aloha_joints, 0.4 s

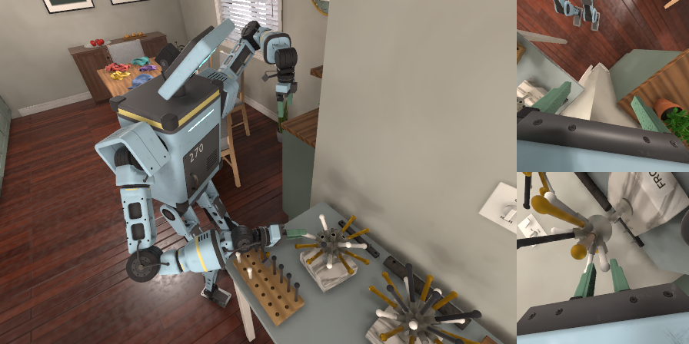R joints 32 40 -41 106 23 -17 -45, 547 -148 978, 80 56 -19, -37 23 -90, 27. L joints -12 128 40 120 126 -82 48, 340 291 1216, 0 0 -100, 0 100 0, 110. Torso joints 508. Base. Camera 678 -714 1742, -34 69 -64, 92 39 -6
[-0.205, 2.235, 0.693, 2.095, 2.203, -1.440, 0.837, 1.00, 0.557, 0.701, -0.712, 1.843, 0.408, -0.293, -0.788, 0.24, 0.508, 0.000, 0.000, 0.000]

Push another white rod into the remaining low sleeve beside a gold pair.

[-0.207, 2.236, 0.693, 2.094, 2.203, -1.439, 0.837, 1.00, 0.504, 0.932, -0.690, 2.033, 0.582, -0.383, -0.675, 0.24, 0.508, 0.000, 0.000, 0.000]
